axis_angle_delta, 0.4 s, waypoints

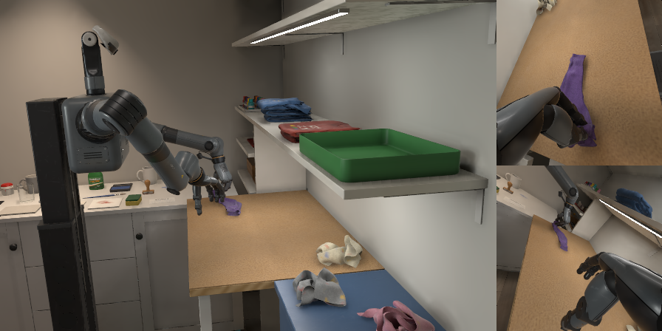R 401 -116 990, 9 14 -99, 58 80 17, 80, tips 17 -2 124, 28 95 124, 6 95 125, -17 95 121. L 478 418 883, -25 31 -92, -57 72 40, 0, tips 15 -33 125, 24 -47 124, 6 -48 125, -13 -47 121. Base. Camera 336 -1633 1463, 14 97 -22, 99 -15 -4

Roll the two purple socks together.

right position: 0.0 0.0 0.0; rotation: 0.57 -0.78 -0.25 0.1; gripper: 8.0; thumb: 0.0 0.0 0.0; index: 0.0 -0.1 0.1; middle: 0.0 0.0 0.0; ring: 0.0 0.0 0.0
left position: 0.5 -0.5 0.2; rotation: 0.77 0.64 0.01 10.9; gripper: 0.1; thumb: 0.6 -3.6 -1.6; index: -0.2 1.8 -0.9; middle: 0.0 1.0 -0.5; ring: 0.0 -0.1 0.1
base: 0.0 0.0 0.0
